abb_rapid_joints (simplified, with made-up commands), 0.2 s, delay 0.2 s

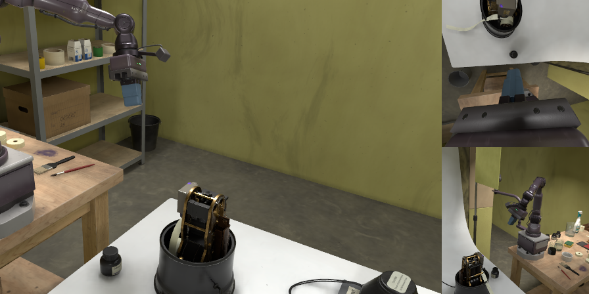R joints -41 10 -9 95 -24 67 -153, 377 157 440, 34 -26 -90, 17 -93 33, 0. Camera 974 -616 759, -38 83 -40, 89 45 9
MoveAbsJ [-40.8,9.9,-9.0,95.3,-24.1,67.2,-153.0], v10, fine, tool0;
g_MoveTo 0.0;

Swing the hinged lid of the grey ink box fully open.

MoveAbsJ [-38.0,28.2,-9.6,80.1,-22.3,67.2,-148.7], v400, fine, tool0;
